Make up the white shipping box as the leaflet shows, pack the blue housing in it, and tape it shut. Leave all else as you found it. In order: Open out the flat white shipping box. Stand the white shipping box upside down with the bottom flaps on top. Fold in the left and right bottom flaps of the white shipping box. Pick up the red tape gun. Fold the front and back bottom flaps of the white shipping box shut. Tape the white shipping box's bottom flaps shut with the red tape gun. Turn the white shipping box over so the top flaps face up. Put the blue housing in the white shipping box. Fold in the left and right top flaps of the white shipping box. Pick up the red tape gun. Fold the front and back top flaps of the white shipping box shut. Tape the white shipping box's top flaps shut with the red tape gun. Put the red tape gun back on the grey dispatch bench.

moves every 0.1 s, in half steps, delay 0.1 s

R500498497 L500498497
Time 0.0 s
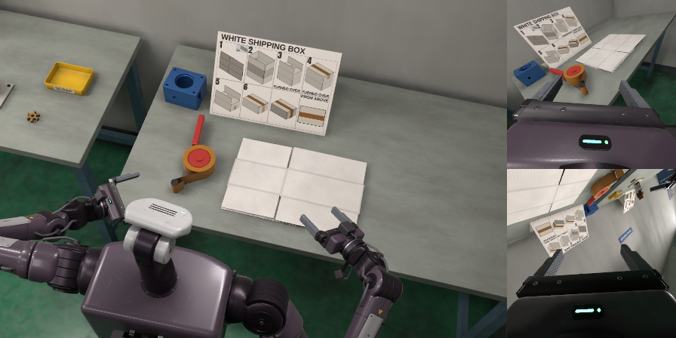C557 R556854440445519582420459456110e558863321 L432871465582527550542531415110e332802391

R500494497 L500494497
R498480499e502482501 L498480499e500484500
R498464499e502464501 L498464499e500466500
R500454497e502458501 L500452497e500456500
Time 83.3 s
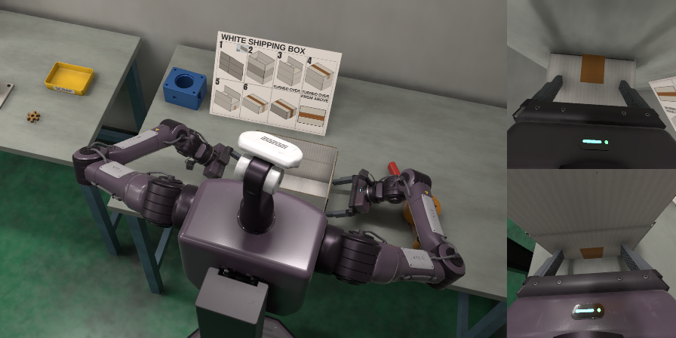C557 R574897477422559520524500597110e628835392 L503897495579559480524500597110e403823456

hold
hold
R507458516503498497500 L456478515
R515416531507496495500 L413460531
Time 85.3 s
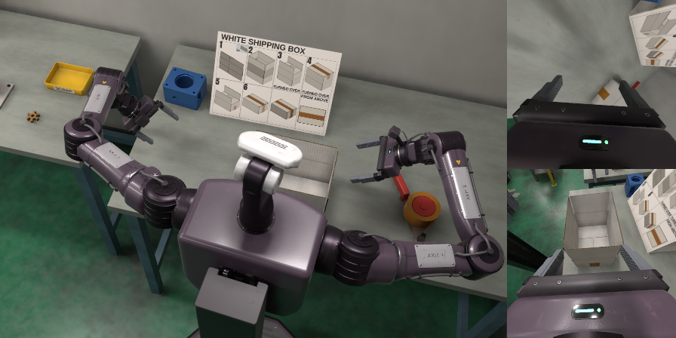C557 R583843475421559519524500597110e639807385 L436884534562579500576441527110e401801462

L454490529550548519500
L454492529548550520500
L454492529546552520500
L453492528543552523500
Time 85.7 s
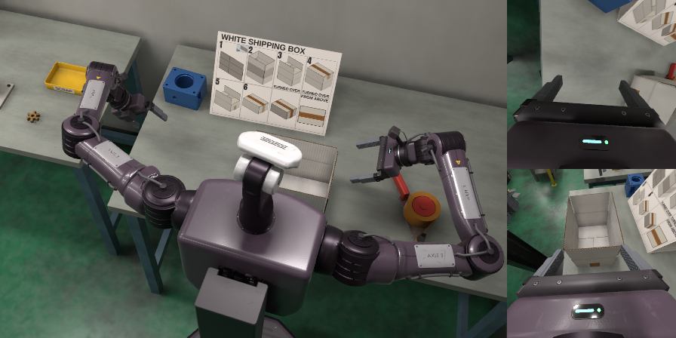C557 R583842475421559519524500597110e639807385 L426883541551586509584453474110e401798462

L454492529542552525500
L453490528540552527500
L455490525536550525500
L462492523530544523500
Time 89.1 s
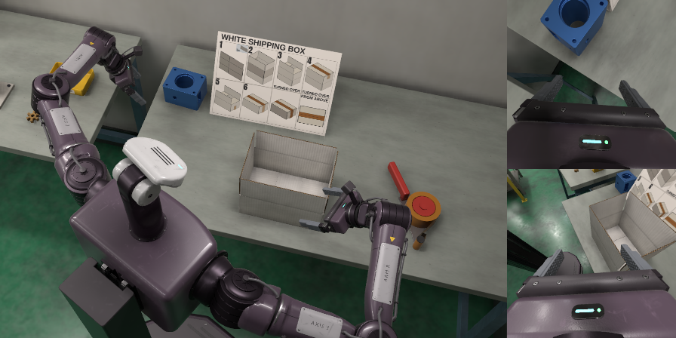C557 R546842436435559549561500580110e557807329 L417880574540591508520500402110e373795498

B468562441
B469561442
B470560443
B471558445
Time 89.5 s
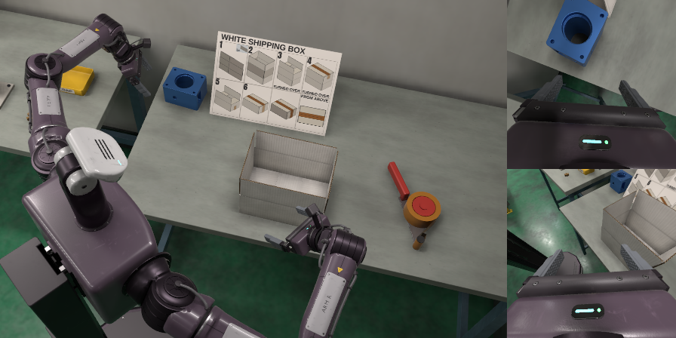C557 R524842423446559560574500567110e517807317 L424880583541591501501500400110e367795517

B472555447
B473551450
B475547455
B477543459
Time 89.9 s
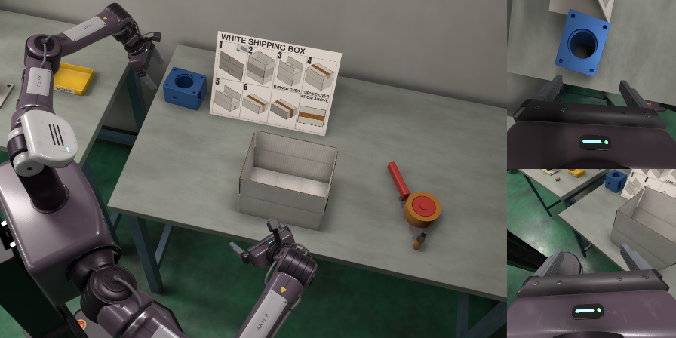C557 R505842417456559568584500554110e481807312 L431880590540591494485500401110e364795533

B479538463
B482533468
B485527474
B488521479
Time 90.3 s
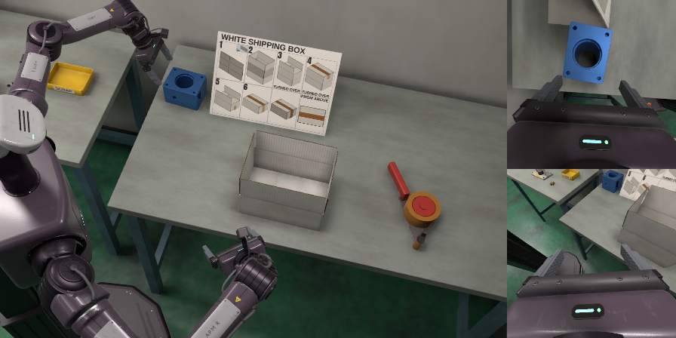C557 R490842413464559572589500545110e457807312 L436880594539591490475500403110e363795544

B492515485
B495509491
hold
hold
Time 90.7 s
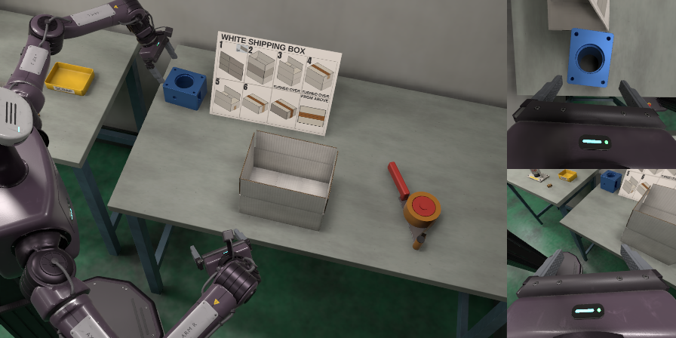C557 R485842413467559574591500541110e450807313 L438880595539591488471500404110e363795547

L502498494
L521512494500502500500
L538526496500504500500
L542536494
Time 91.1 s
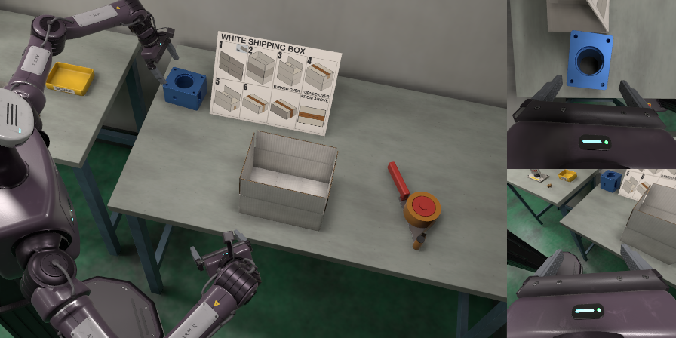C557 R485842412467559574591500541110e450807312 L442882594539591487470500405110e369796546

L536540491500502500500
L528542489
L519544490
L515542492503500500500
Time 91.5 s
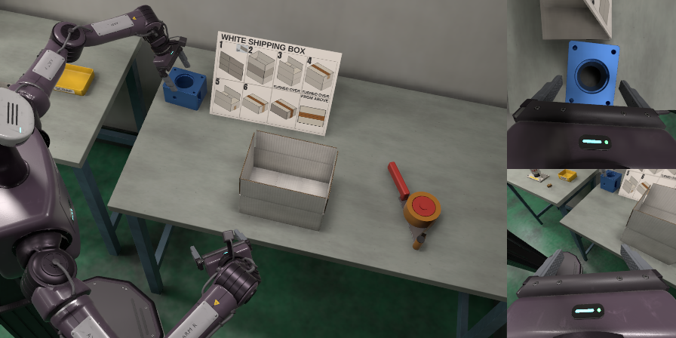C557 R486843412467559574591500541110e450807312 L449892593538591486468499405110e378802544

L515538492
L515536492
L515532492
L508518494
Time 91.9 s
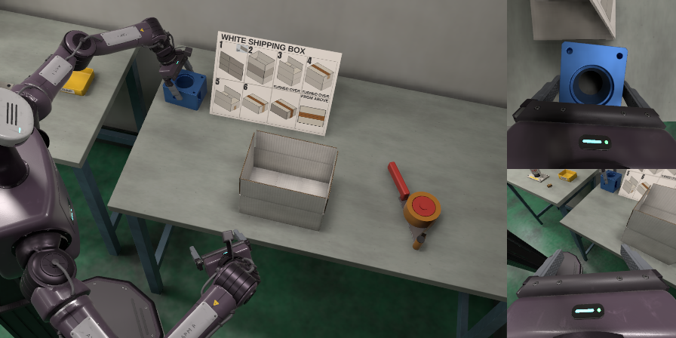C557 R485843412467559574591500541110e450807312 L453901592538592487468500405110e385808541

hold
hold
L495496496501500498476
hold
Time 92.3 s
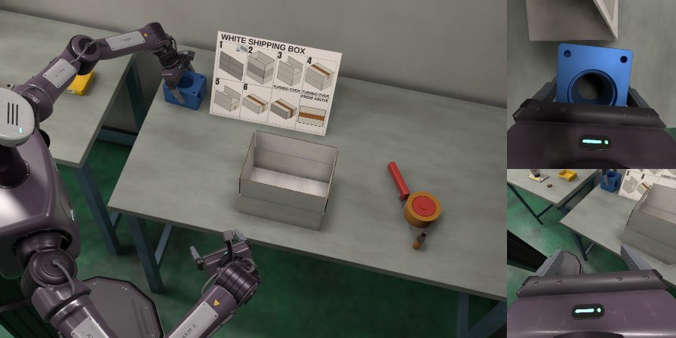C557 R485842412467559574591500541110e450807312 L454903592538592487468500405110e384808541

L497498497500500500500
hold
hold
hold
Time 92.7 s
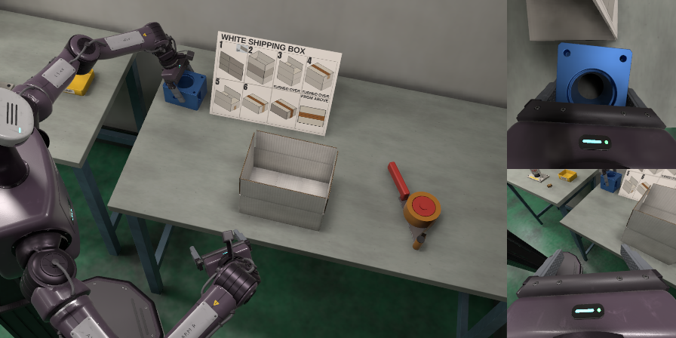C557 R485843412467559574591500541110e450807312 L454903592538591487468500405100e385808541

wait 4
L497496500
hold
hold
hold
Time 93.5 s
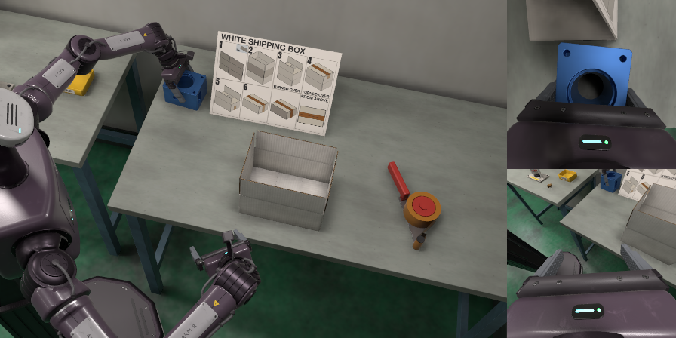C557 R485843412467559574591500541110e450807312 L454903592538591487468500405100e385808541

L496452489
L496412471
L501400438
L492408401
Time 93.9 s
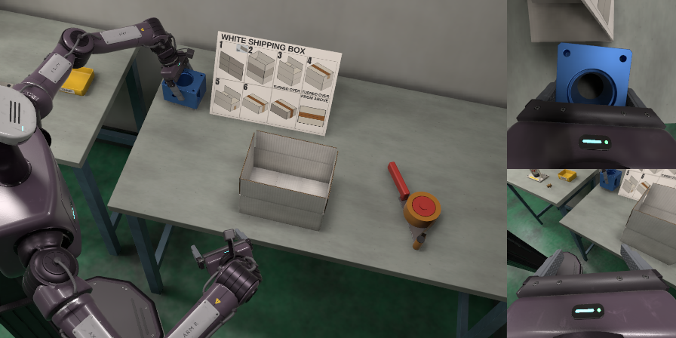C557 R486843414466559573591501541110e450807312 L454894589537592488469500405100e372800546

L491426384
L497442387
L498456388
L498458391
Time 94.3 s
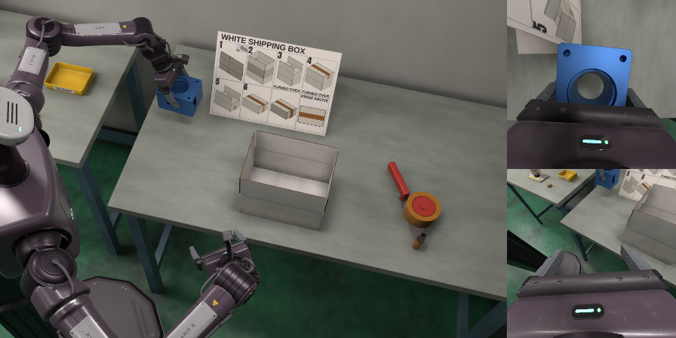C557 R485842412467559574591500541110e450807312 L452883564538592488469501405100e357797547

L497456390
L495454388
L494452387
L492454386497504497500
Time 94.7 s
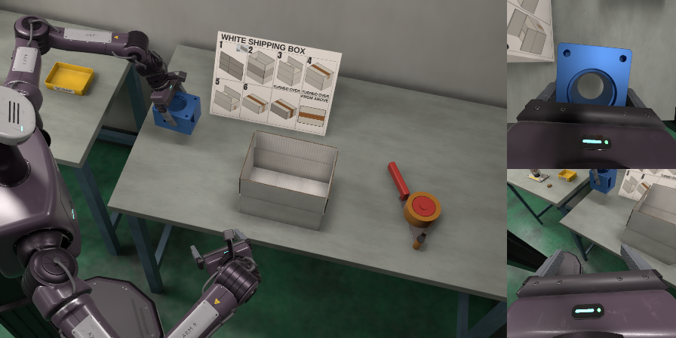C557 R485843413466559574591500541110e450807312 L452877540538592488469501405100e351796547

L495458385491512495500
L497458387487520491500
L499456387484526491500
L506452385484530491500
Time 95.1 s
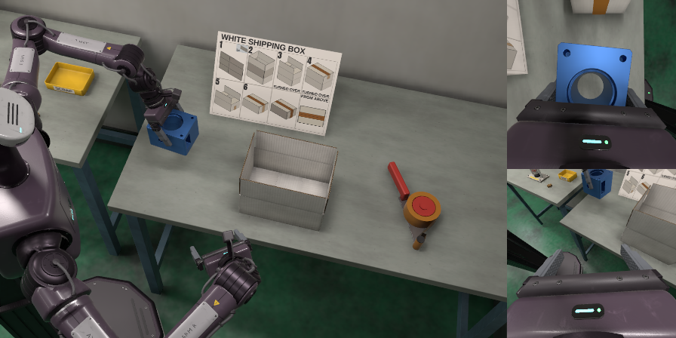C557 R486843412466559574591500541110e450807312 L451870515540589477459495409100e351796547

L513452385487532491500
L521450389491534492500
L527448391494536495500
L531448395498534496500e593484493
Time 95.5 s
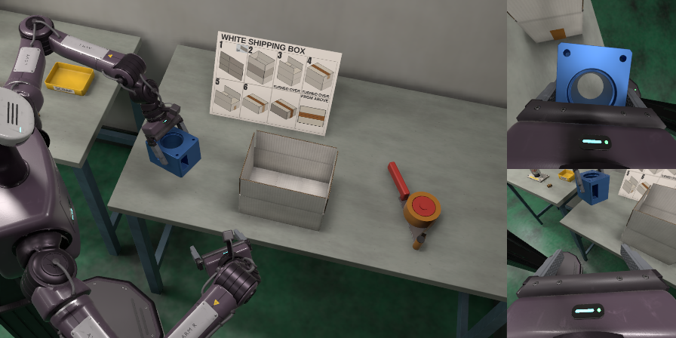C557 R485843412467559574591500541110e450807312 L455862490536584460437490423100e364796547

L529450398504532498500e602474485
L526448399507532498500
L523450402511532499500
L525450403513532498500
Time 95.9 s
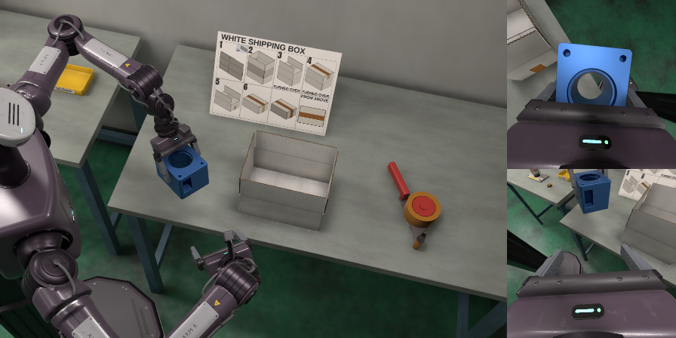C557 R486843412466559574591500541110e450807312 L463853467525586455419493441100e388790541

L524452410515528497500e605458435
L521458420517524499500e591448430
L512468449511516499500e556460450
L503478479504506498500e524482475
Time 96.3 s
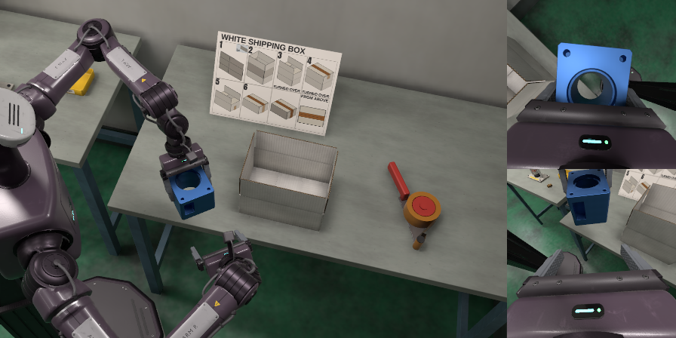C557 R486843412466558574591500541110e450807312 L469846448517591462409500459100e407781528

Le509492489
hold
L495488506500500500500
hold
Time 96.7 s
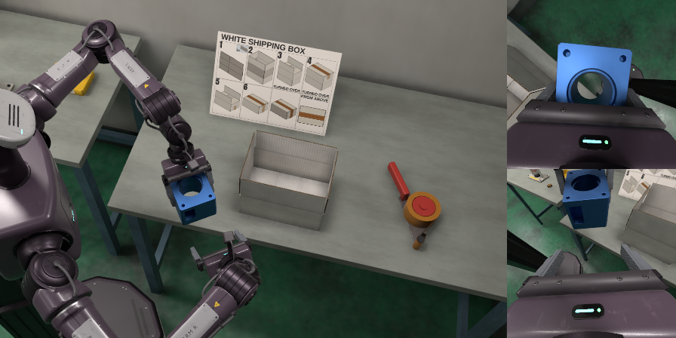C557 R485843412467559574591500541110e450807312 L469845447517591463408500460100e408781528

hold
B502497503
B505492509
B509485516
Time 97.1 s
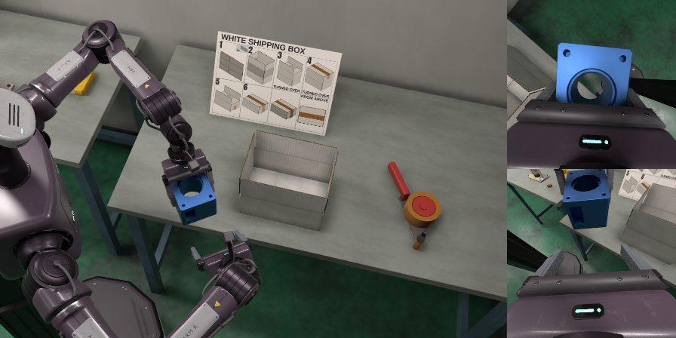C557 R486843412466559574591500542110e452807312 L470845446517591463409500459100e408781527

B513479522
B516473529
B520467535
B523462540
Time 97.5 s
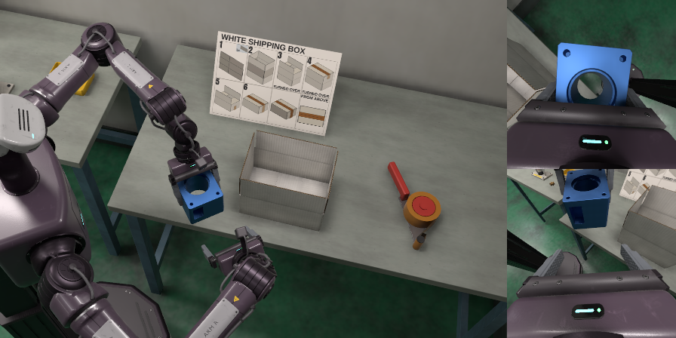C557 R496843415460559571587500549110e472807312 L477846448519591464412500452100e409781522

B526459544
B529455549
B532451553
B534448557
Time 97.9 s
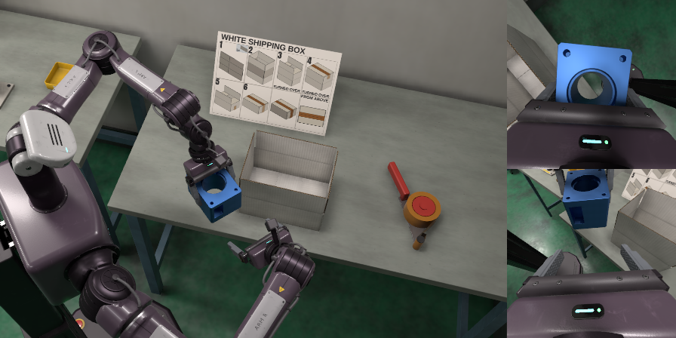C557 R513843420451559564579500561110e505807316 L489845450524591467420500440100e411781514

B535446560
B537443562
B538442563
B538442564
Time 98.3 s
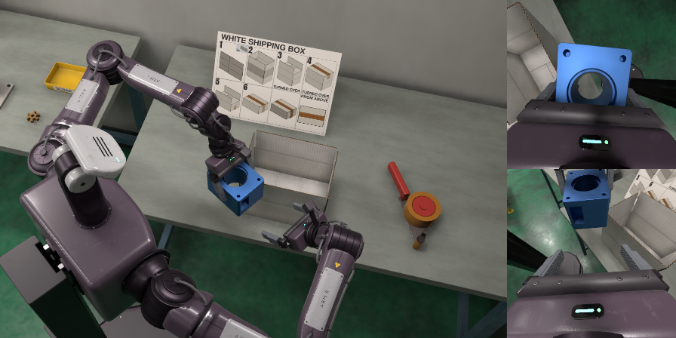C557 R533843432439559554567500575110e546807328 L504845457530591473433500426100e416781505

B538442564
B538442563
B537444562
B536446560
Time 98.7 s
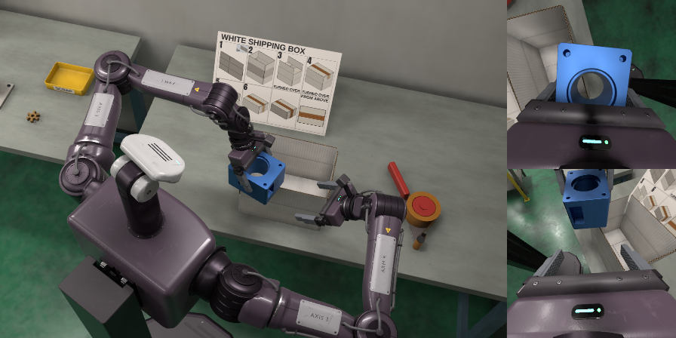C557 R552843448430558541550500586110e585807349 L519846467535591479449500414100e422781496

B534447557
B532450554
B529454550
B526458545
